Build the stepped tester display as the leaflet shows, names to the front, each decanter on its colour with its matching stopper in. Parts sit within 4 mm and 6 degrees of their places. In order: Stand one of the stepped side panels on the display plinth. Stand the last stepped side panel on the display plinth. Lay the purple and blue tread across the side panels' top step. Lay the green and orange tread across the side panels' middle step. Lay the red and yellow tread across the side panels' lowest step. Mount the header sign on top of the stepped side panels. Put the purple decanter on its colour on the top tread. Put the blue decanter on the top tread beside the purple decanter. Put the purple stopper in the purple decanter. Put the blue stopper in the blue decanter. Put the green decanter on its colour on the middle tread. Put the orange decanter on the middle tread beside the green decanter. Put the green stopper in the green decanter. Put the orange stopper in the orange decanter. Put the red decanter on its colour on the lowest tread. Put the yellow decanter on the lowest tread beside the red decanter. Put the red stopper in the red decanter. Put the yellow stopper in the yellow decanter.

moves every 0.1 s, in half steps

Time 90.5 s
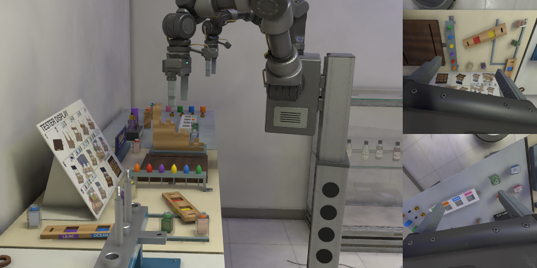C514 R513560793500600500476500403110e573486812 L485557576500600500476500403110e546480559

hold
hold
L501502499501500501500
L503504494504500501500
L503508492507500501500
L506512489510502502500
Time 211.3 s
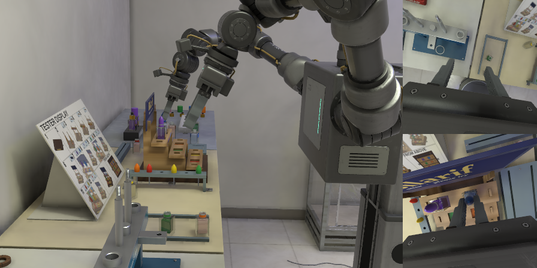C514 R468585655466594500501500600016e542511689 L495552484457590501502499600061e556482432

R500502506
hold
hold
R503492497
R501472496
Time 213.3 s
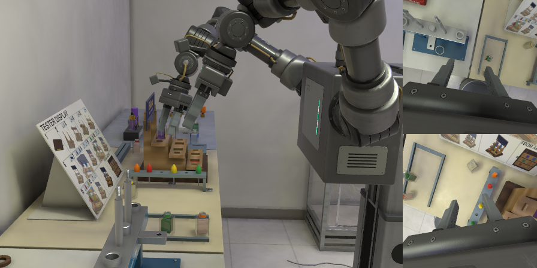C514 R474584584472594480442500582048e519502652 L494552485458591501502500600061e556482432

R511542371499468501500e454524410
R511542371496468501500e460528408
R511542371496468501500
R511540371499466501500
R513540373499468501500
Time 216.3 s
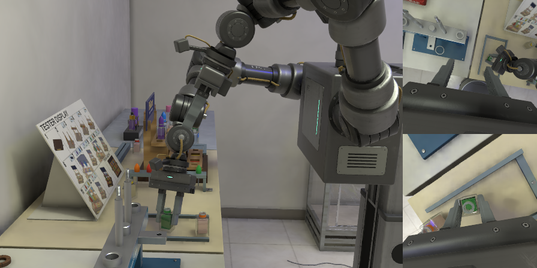C514 R481624517487593465406500535032e504532596 L494552484458591501502500600061e556482432

R502446574500522500500
R502456605500532500500
R501466622500536500500e499458602
R501472630500538500500e504460605
R503472629501538499500
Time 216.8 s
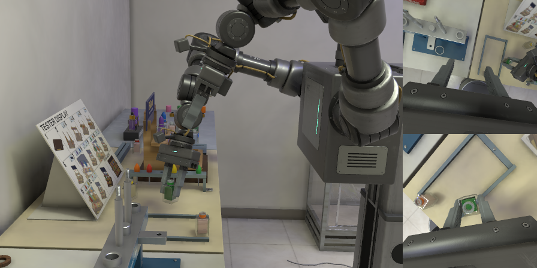C514 R481614542478592469418500557032e504522618 L494552485458591501502500600061e556482432

R503472629501538499500
R503472629501540499500
R504474630500540500500
R504474630500540500500e534472598
R504472633500540500500e543468595
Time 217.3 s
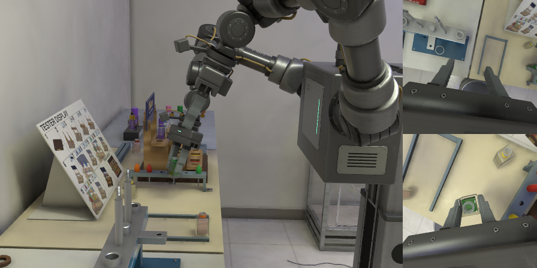C514 R482607574469592477441501581032e509515644 L494552485458591501502500600061e556482432

R503472632501538499500e547470591
R504472630501538499500
R504472633501540499500
R504472633500540500500
R504472630500538500500e564486583
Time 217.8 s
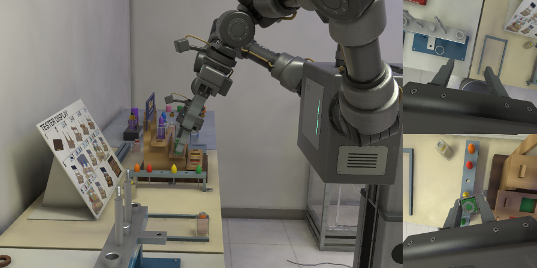C514 R483600606464593488471501596032e522510668 L494552485458591501502500600061e556482432

R504474627501538499500
R504478622503536500500
R499496599503530500500
R493514573500522500500
R488532545500514500500
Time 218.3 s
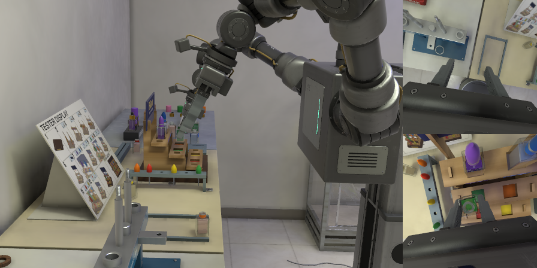C514 R483597633462593499498500600032e535511684 L494552485457591501502500600061e556482432

R487536521
R491526506
hold
hold
hold
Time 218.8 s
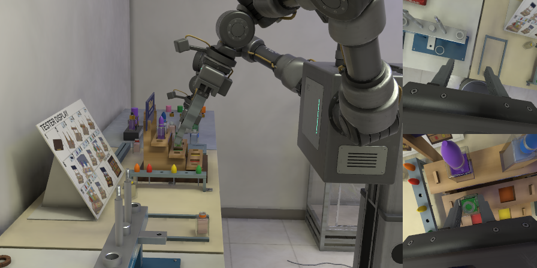C514 R481603636462593500501500600032e534515685 L494552485458591501502500600061e556482432

hold
R500502500
R500504500501500499500
R500508500
R500508500
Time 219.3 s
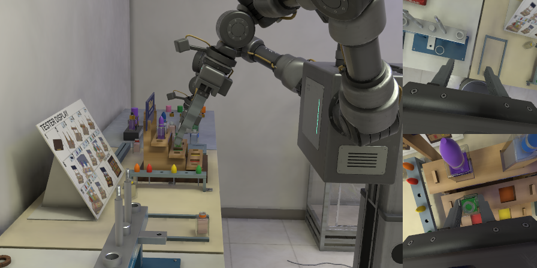C514 R481604636463593501501500600032e534515684 L494552485458591501502500600061e556482432

R501510501e499500499
R501510501
R500508500
R500508500
R500506500
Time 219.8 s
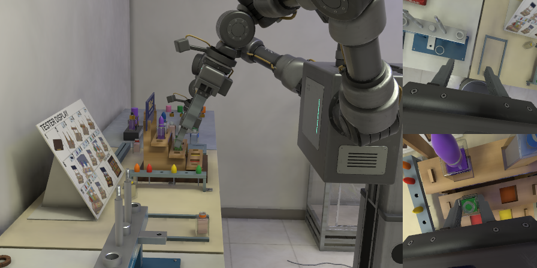C514 R481606636463593501501500600032e533516684 L494552485458591501502500600061e556482432

R500504500
hold
hold
R500500500500500500516
hold
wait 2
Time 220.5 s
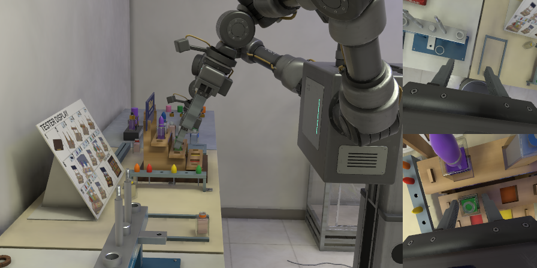C514 R481606636463593501501500600048e533516684 L494552485458591501502500600061e556482432

hold
hold
R501488499
R501466499
R502434490500496500500
R504410479500492500500
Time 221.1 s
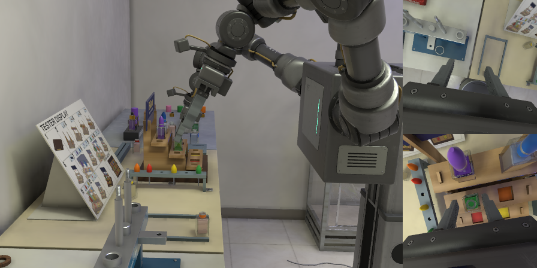C514 R481598635463593500499500600048e535513684 L494552485458591501502500600061e556482432

R508398453500482500500e520436478
R512406427500472500500e512434466
R518428401500462500500e496444453
R520456383500454500500e479460447
R521482373500448500500e464476440
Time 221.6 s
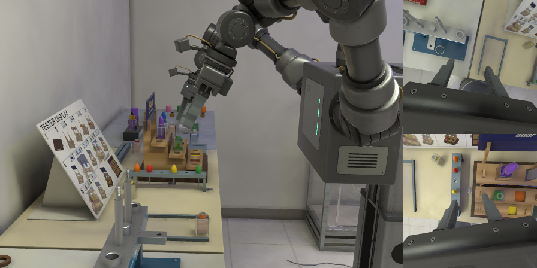C514 R485580613464593489471500596048e536499675 L494552484457591501502500600061e556482432

R521504370500448500500e454490436
R523518369499448499500e449500430
R524528370499448499500e444508426
R524534373499448499500e444514423
R524538373499448501500
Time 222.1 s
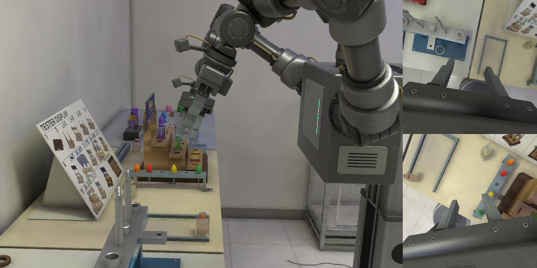C514 R491585581473593475432500574048e523499657 L494552485458591501502500600061e556482432

R524540373499448501500
R523538374499450501500
R524538376499450499500e456530406
R524538376499450499500e463530402
R526538377500450500500e467532398
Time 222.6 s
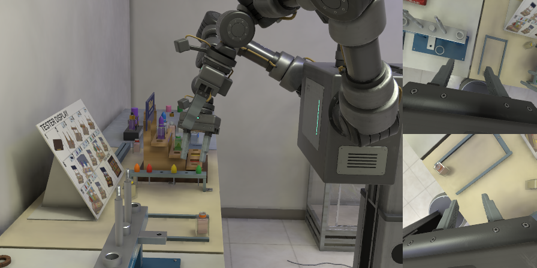C514 R497595551486593466408500538048e511505634 L494552485458591501502500600061e556482432

R526538377499448501500e473536395
R526538377499448501500
R524538379499450501500
R524544390500456500500
R519554408499462499500
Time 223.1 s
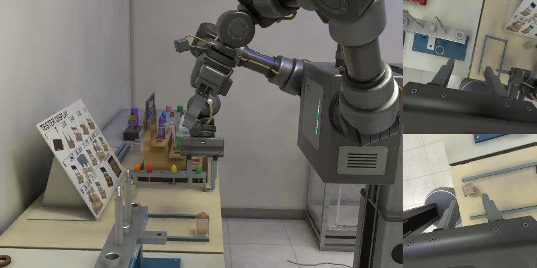C514 R503605522501593463400500498048e507515607 L494552484458591501502500600061e556482432

R513558439499474499500
R506554469
R501540493499496501500
hold
hold
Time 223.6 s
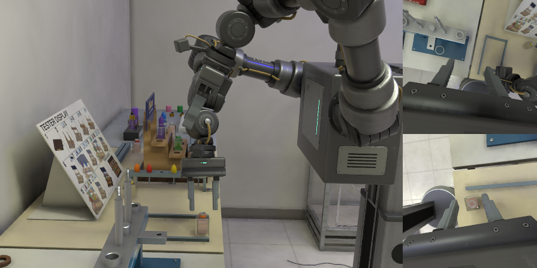C514 R504615516504593462401500488048e506524598 L494552485458591501502500600061e556482432

hold
R500500500
R499502501
R497516506
R497530508
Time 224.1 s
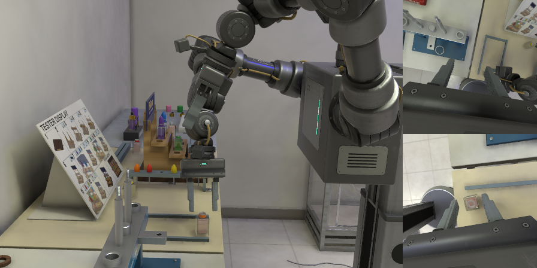C514 R504617516504593462401500489048e505524599 L494552484458591501502500600061e556482432

R499546507
R500554503
R500548500503498500500
R500536500501500501460
R500518500500500500460
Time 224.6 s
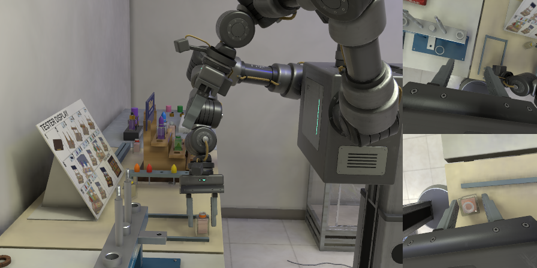C514 R504627517504593463401500488041e504532597 L494552484458591501502500600061e556482432

R501508501500500500460
R500500500500500500466
R501496501e503490494
R500476503
R498454513500504500500
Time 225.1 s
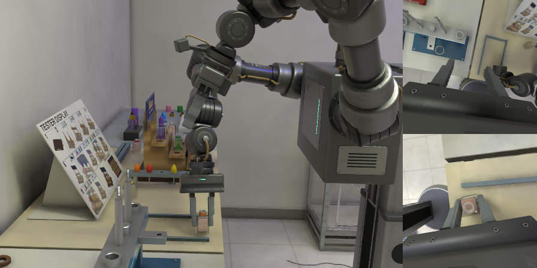C514 R504625517504593463401500489032e504531597 L494552484458591501502500600061e556482432

R494436540500514500500
R491428571500526500500
R486428597500534500500
R484436613499538499500
R483442617500540500500
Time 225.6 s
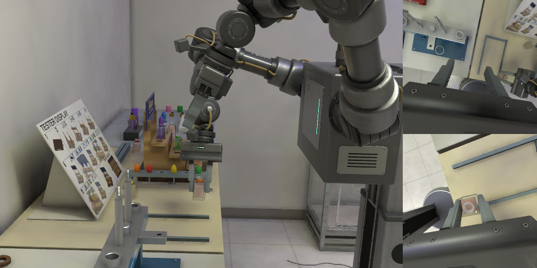C514 R501609537495593463401500514032e505518616 L494552485458591501502500600061e556482432

R483442617500542500500e526446606
R483444617501542499500e533448602
R483446617501542499500e538452605
R483448620500542500500e544458605
R482452624500544500500e551462604
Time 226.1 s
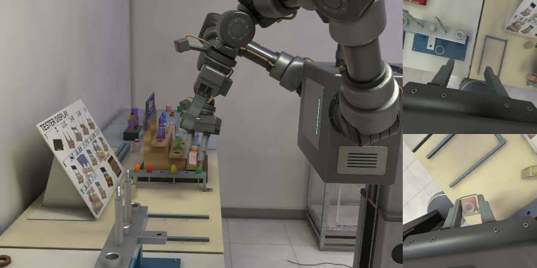C514 R496595566482592467412500548032e513507643 L494552484458591501502500600061e556482432

R483458626501544499500e555470600
R483464628501546499500e560478598
R483468628500546500500e562486596
R481474630500546500500e564492591
R483480631500546500500e564500586
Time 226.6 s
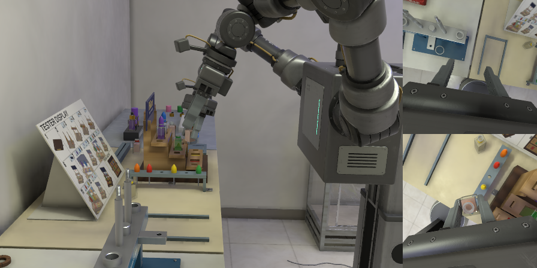C514 R492587598471592476437501577032e528502668 L494552485458591501502500600061e556482432

R483486631501546499500e564506580
R483492634501546499500e563514576
R481496636501548499500e560520570
R483500634501548501500e557524564
R483504631501546501500e553526557
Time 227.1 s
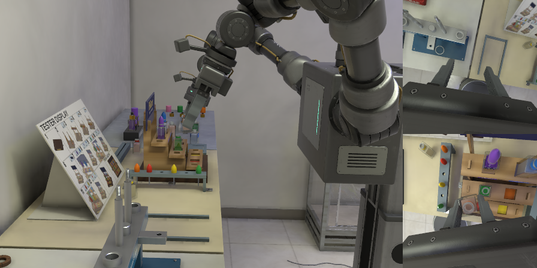C514 R488586631464593489472501596032e543506687 L494552485458591501502500600061e556482432

R483516628501544501500e546532550
R479530621501542499500e535536541
R476552596501534499500e512552533
R475566566501524501500e494562523
R481566535501512501500
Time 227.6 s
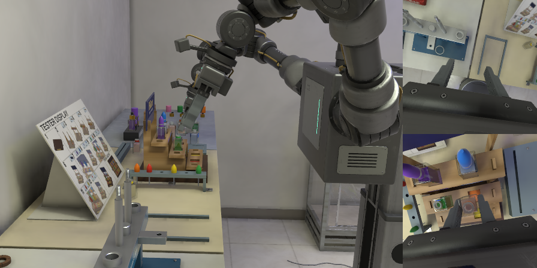C514 R483597655463593500500501600032e549517697 L494552485458591501502500600061e556482432

R486552514
R493530501
hold
hold
hold
hold
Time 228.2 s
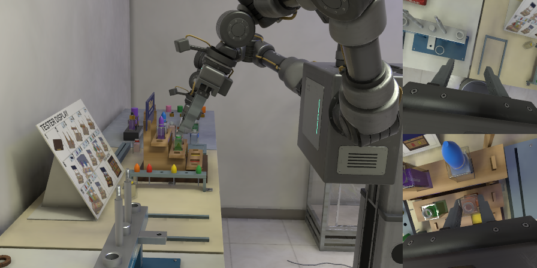C514 R481602655462593500501500600032e548522698 L494552485458591501502500600061e556482432

R500502500
R500504503500502500500
R500508503
R500508503
R500510500
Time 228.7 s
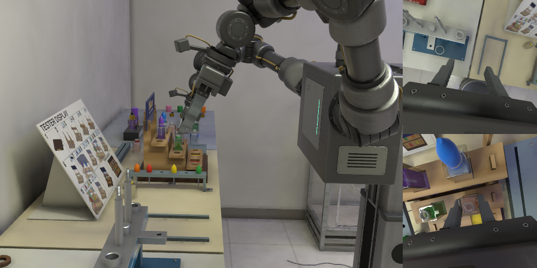C514 R481604656462593500502500600032e547522698 L494552485458591501502500600061e556482432

R500508500
R500510500e494514500
R500508500e496516501
R500508500e496516501
R500502500501500501500e497508500
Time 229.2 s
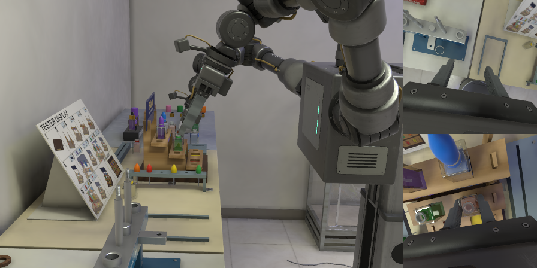C514 R481606656463593500502500600032e547525698 L494552485458591501502500600061e556482432

hold
hold
R501500499500500500516
hold
hold
R501500501
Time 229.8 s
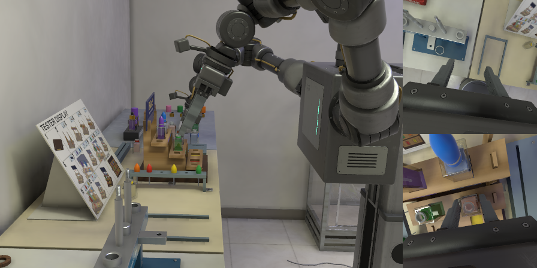C514 R481606656462593501502500600045e547526698 L494552485458591501502500600061e556482432

hold
hold
R500496500
R499478499
R499452496
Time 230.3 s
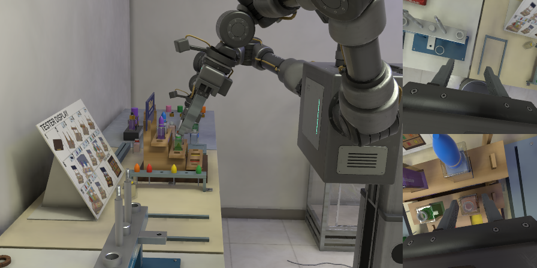C514 R481604656462593501502500600048e547525698 L494552485458591501502500600061e556482432

R499422484500500497500
R498406472500500497484
R494418450500500497500
R491442431500500494500e462444450
R490480409500500492500e440454433
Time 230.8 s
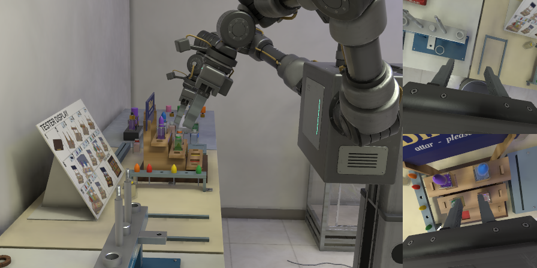C514 R480586645465594501502500600032e544514692 L494552485457591501502500600061e556482432

R491506391500500492500e426468421
R503528380500500492500e423480418
R518534381499500490500e427486414
R541536387499500490500e437490419
R558536393499500490500e446494422
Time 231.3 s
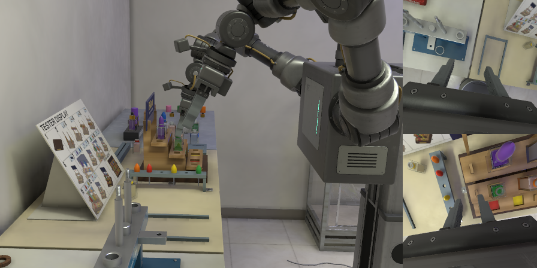C514 R484593617472596501502500600032e526508672 L494552485458591501502500600061e556482432

R576538401499500490500e453496423
R579536412499500490500e457498425
R572546427499498493500
R556554446500498494500
R533556468499500496500
